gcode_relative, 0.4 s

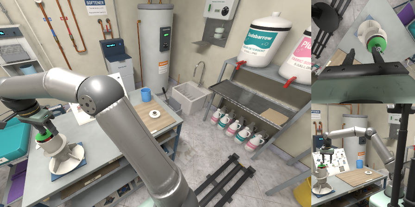R 539 320 291, 0 0 -100, 68 73 0, 52. Base. Camera 5 104 735, 64 -41 -65, -54 -84 0

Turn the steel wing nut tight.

G91 G1 X12.4 Y21.7 Z-0.9 A0.1 B0.1 C17.4 S51.8
